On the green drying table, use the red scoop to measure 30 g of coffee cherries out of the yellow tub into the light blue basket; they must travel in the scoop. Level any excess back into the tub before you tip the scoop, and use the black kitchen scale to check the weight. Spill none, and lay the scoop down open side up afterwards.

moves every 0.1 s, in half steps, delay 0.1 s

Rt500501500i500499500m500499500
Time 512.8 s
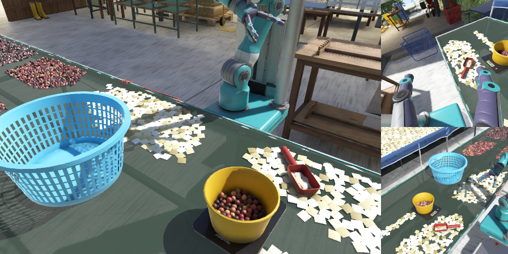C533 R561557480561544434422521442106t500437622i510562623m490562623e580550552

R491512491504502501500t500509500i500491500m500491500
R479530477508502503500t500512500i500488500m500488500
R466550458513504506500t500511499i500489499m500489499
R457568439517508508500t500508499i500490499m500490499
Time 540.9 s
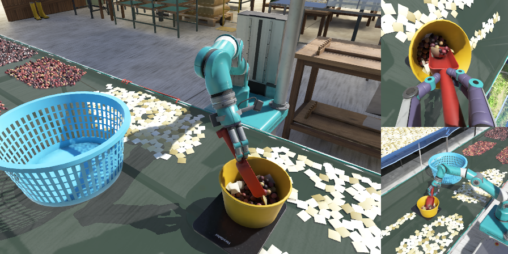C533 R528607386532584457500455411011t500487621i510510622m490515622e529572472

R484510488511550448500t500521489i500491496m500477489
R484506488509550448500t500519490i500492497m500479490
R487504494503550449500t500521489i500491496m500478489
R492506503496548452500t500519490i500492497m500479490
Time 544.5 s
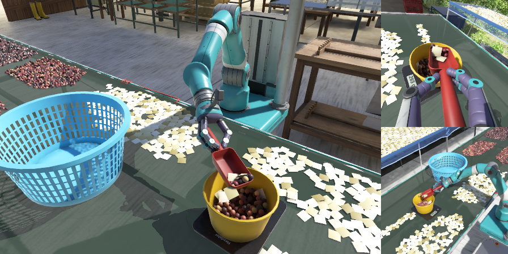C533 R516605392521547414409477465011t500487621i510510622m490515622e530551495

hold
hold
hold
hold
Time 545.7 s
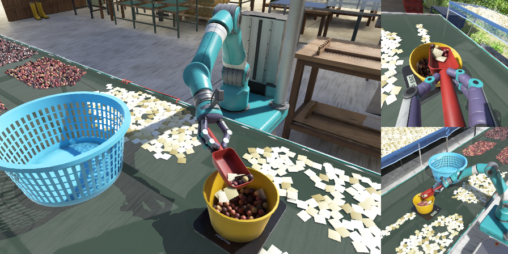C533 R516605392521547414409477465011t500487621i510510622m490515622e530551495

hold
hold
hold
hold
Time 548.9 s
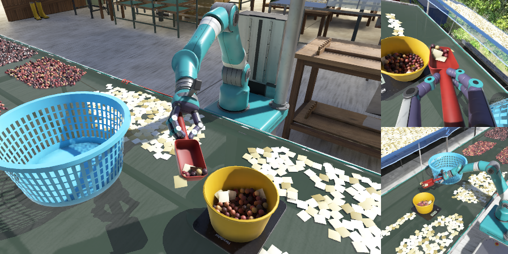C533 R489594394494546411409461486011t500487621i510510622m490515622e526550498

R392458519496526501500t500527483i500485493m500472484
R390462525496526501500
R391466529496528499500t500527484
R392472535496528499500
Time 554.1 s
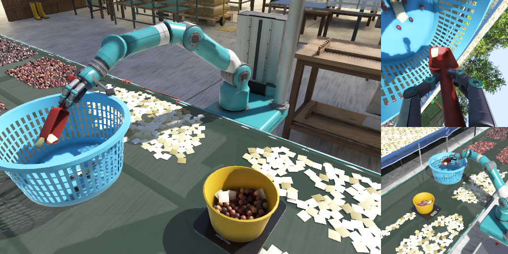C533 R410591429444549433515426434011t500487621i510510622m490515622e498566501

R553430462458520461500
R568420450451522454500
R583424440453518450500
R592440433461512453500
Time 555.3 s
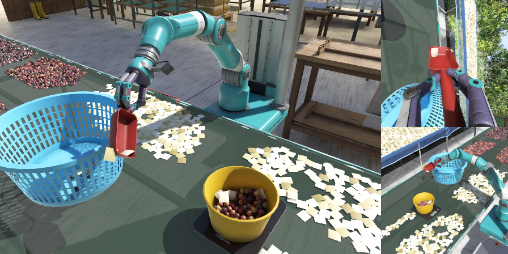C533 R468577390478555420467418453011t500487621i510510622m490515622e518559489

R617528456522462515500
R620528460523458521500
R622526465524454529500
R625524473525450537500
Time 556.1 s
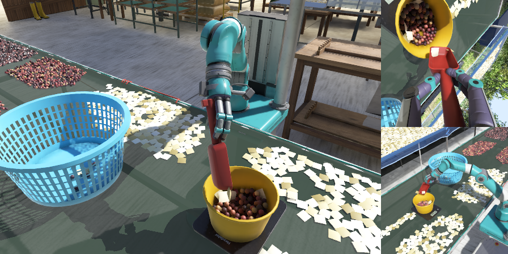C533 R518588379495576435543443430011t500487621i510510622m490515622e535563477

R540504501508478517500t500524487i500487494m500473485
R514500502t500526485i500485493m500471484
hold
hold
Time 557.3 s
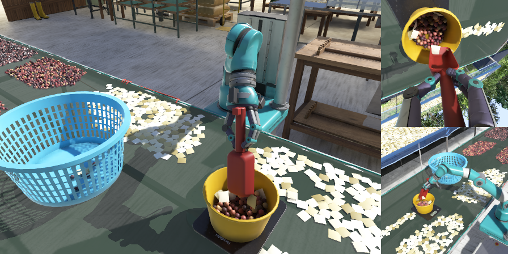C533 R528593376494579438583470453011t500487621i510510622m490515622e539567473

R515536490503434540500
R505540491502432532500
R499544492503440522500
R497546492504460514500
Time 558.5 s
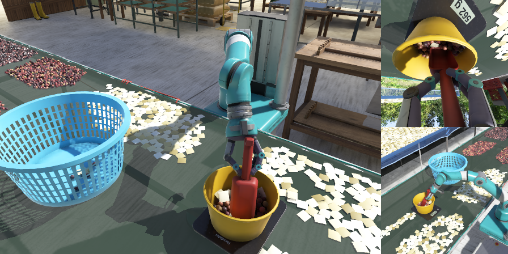C533 R531612379507581442600495505011t500486621i510509622m490515622e538564476

R507502537506500499500
R507500535508500499500t500520490i500492497m500477488
R506498529510500499500t500519491i500493497m500478489
R504498526512500498500t500522489i500491496m500476487
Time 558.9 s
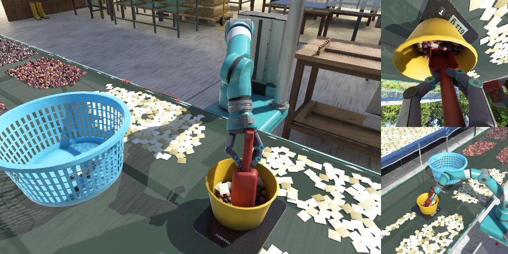C533 R532611386508583445600494505011t500487621i510509622m490515622e539558481

R503498524514500498500t500525487i500489495m500473486
R501498520516500496500t500527484i500486493m500472484
R500494516520504495500
R497490508525510493500m500471484
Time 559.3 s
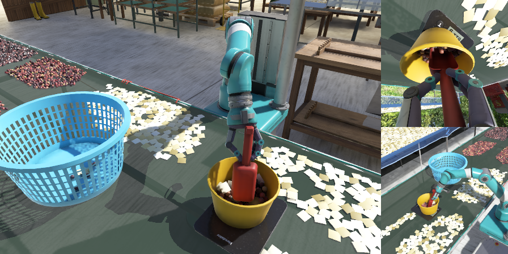C533 R532610390509588453600492503010t500487621i510509622m490515622e539558481

R495486505527520488500
R492482501526534482500
R494478499521548475500
R496480499512560470500t500525486i500488495m500473485
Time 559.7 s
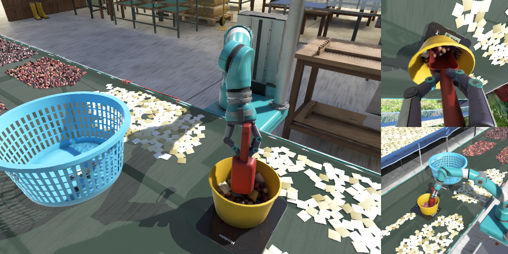C533 R531607390511593465596481479010t500487621i510509622m490515622e537567473

R496486499508566467500t500519490i500493497m500477488
R496492499507570465500t500518491i500494497m500477489
R493498493509570460500
R491502493508570458500
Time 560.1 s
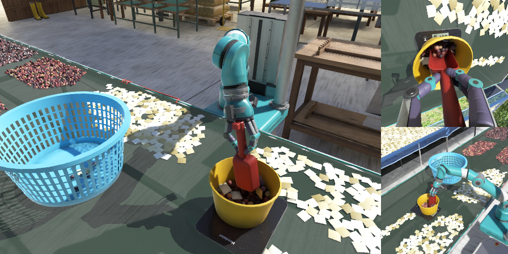C533 R530605389517592463567462436011t500487621i510510622m490515622e534569472

R487504494510568456500
R485506494512566452500
R485510490511562448500
R485512490513560446500
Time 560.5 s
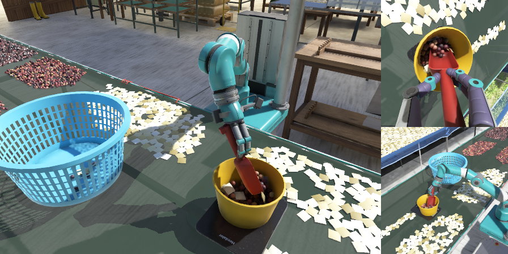C533 R528606387529587460516454412011t500487621i510510622m490515622e530572472

R486512490513560446500t500521489i500491496m500475487
R490510485515558446500t500518491i500493497m500477488
R490508487511556444500
R491508495501554445500
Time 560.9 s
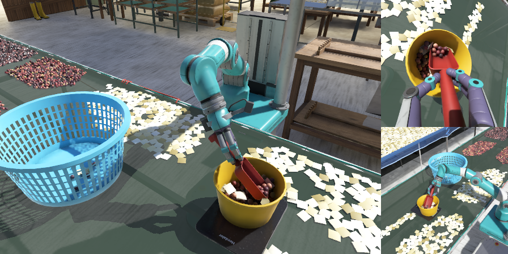C533 R526608384543577453463467413011t500487621i510510622m490515622e525573472

R493506505492550453500t500520490i500492497m500476488
R497506510487542463500t500523487i500490495m500474486
R499506508487530478500t500523488i500490496
Rt500518491i500493497m500477488
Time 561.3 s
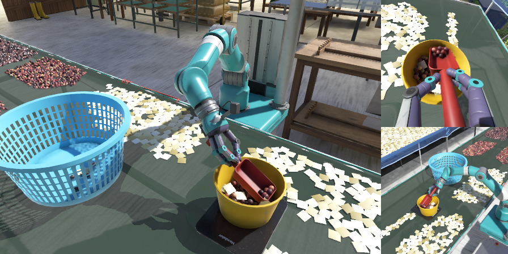C533 R525610385545560434431476431011t500487621i510510622m490515622e525562482

R500500502498504498500
hold
hold
hold
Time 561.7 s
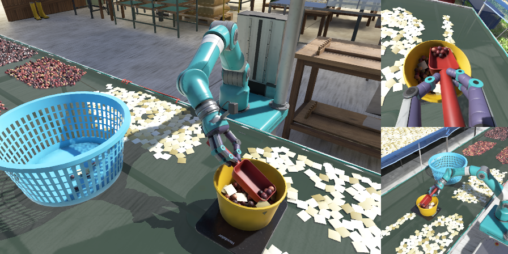C533 R525610385544559433430476433011t500487621i510510622m490515622e526561482

R491500505500506500500
R479502511498514498500
R468502518498522498500
R462502519498528498500
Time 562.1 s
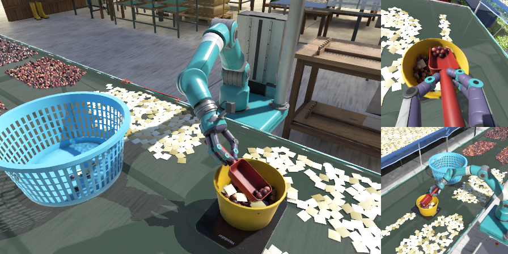C533 R521610387539558429424476440011t500487621i510510622m490515622e526558485

R463500509498526498500
R467500494498522498500
R469502482500518498500
R473502479500516500500
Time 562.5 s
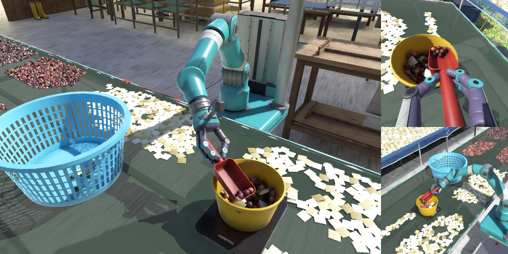C533 R514610387527557423415477453011t500487621i510510622m490515622e526557487

R479500483498514500500
R488498487498510500500
R496496501496506499500
R504492516494502499500
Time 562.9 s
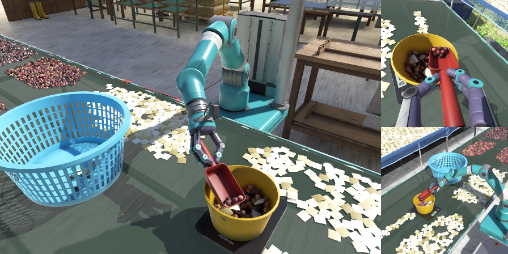C533 R511610385522556420412477460011t500487621i510510622m490515622e526558486

R514482528489502495500
R523474535487504494500
R522476531489504493500
R517484522491504495500
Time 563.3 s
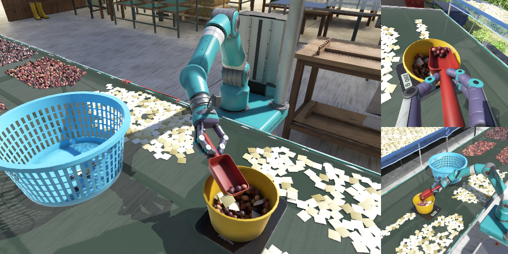C533 R514606391521549415410477464011t500487621i510510622m490515622e529552493

R510492511
R505496503498500498500
hold
hold
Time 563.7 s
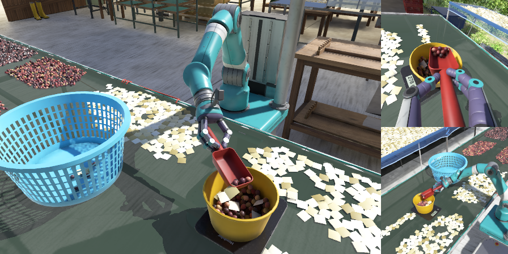C533 R516604392521546414409477465011t500487621i510510622m490515622e530551495

hold
hold
hold
hold
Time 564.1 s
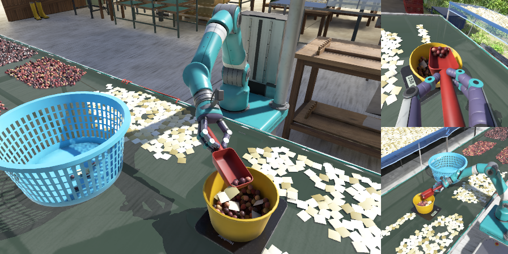C533 R516604392521546414409477465011t500487621i510510622m490515622e530551495

hold
Rt500519491i500494498
hold
hold
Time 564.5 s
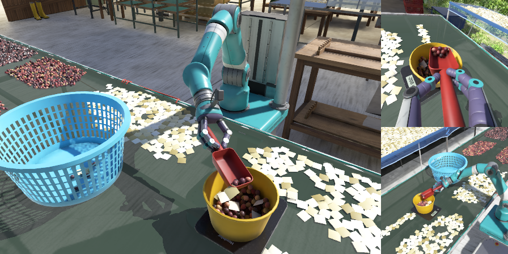C533 R516604392521546414409477465011t500487621i510510622m490515622e530551495

hold
hold
hold
hold
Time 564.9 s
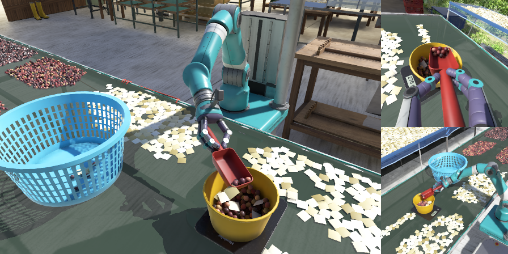C533 R516604392521546414409477465011t500487621i510510622m490515622e530551495

hold
hold
hold
hold
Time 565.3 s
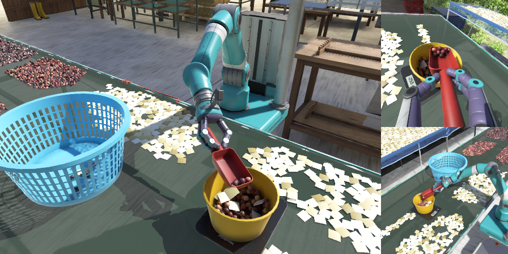C533 R516604392521546414409477465011t500487621i510510622m490515622e530551495

hold
hold
hold
hold
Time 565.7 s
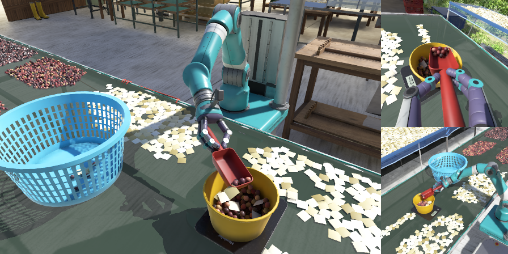C533 R516604392521546414409477465011t500487621i510510622m490515622e530551495

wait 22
R496498501500502502500
R476490501499506508500
R450480501498512516500
R420470503499520522500
R402462505499526522500
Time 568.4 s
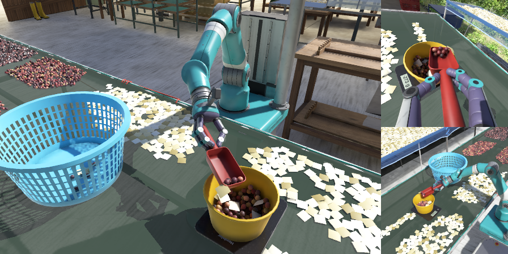C533 R509602392513547413409470470011t500487621i510510622m490515622e529550496

R392456509496528517500t500521489i500493497m500476487
R390454511495528509500t500523487i500491496m500474486
R391454515494526503500t500526484i500488495m500472484
R392456519494526501500t500527483i500487494m500471483
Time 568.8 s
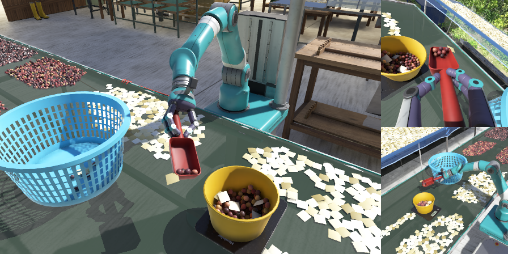C533 R486593394491546412409461488011t500487621i510510622m490515622e525550498

R390462525494526499500
R391468529496528499500
R391472533496528499500
R392476537496528499500
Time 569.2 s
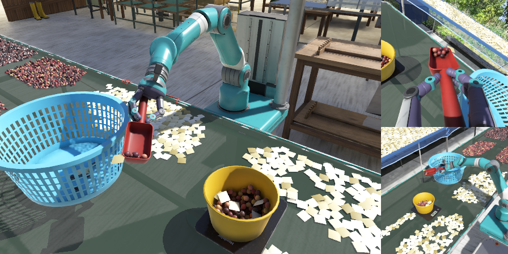C533 R463586399476543413408462507010t500487621i510510622m490515622e519553498

R391480543496528499500
R392484549496528499500
R394488553498528498500
R396496554498530498500
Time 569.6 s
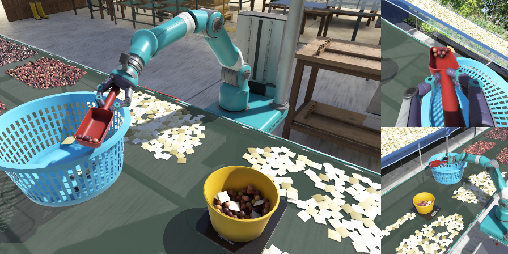C533 R440582409460541418410463525010t500487621i510510622m490515622e511556499

R399502558497530496500
R401508562497528496500
R406518563497528494500
R414532562499526492500
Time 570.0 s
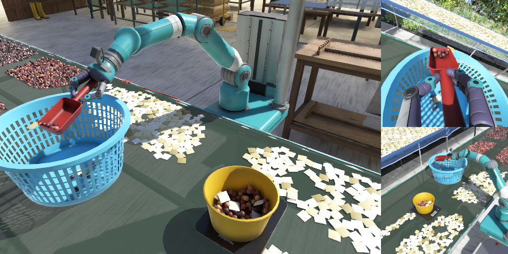C533 R419583421446542427416467543010t500487621i510510622m490515622e503561501

R443546544500518484500
R475552524501508480500
R495536509502502484500
R502514502
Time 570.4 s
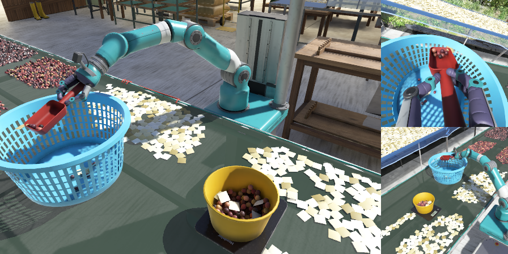C533 R409592430443548433418476552010t500487621i510510622m490515622e498566501

R502502500
hold
hold
R500500500515488518500
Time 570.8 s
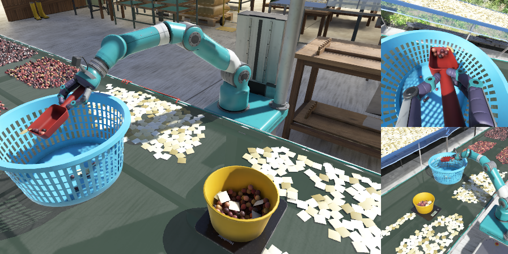C533 R409593430444550433418477552010t500487621i510510622m490515622e498566501

R500500500531472538500
R500500500548458558500
R500500500558450569500
R502498500561444575500
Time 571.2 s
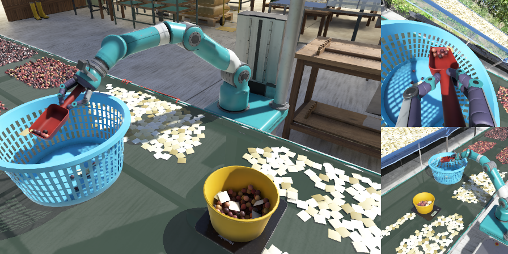C533 R409593430444549434422443524010t500487621i510510622m490515622e498566501

R502498500560444573500
R500500500560448571500
R500500500558452567500
R500500500551456560500
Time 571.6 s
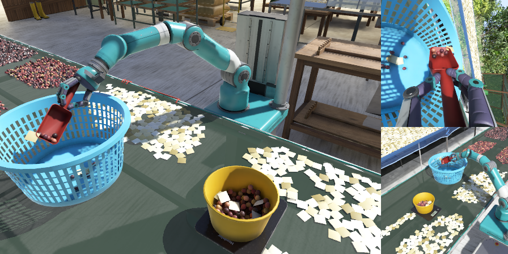C533 R409593430444549434462413468010t500487621i510510622m490515622e498566501

R500500500546460554500
R500500500541464549500
R500500500536466544500
R500500500531472538500
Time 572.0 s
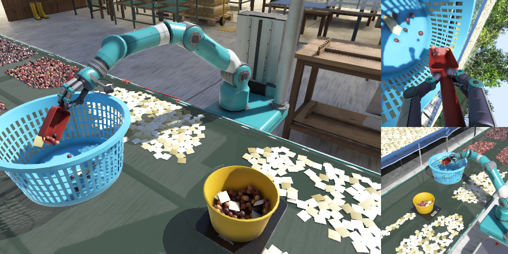C533 R409593429444549433507423437010t500487621i510510622m490515622e498566501

R500500500526476531500
R500498500521482523500
R500500502515488518500
R500500500508492511500
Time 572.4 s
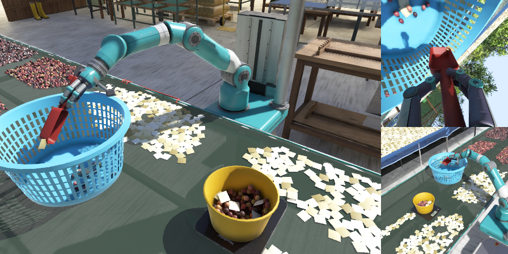C533 R409593430444550433533439427010t500487621i510510622m490515622e498566501

hold
hold
hold
hold
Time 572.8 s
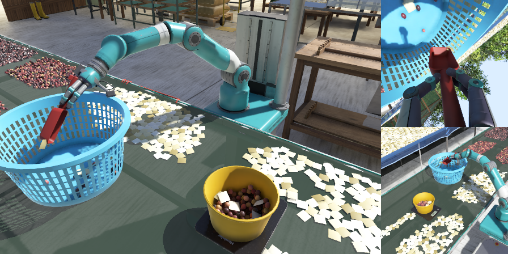C533 R409593429444549433536442427010t500487621i510510622m490515622e498566501

hold
hold
hold
hold
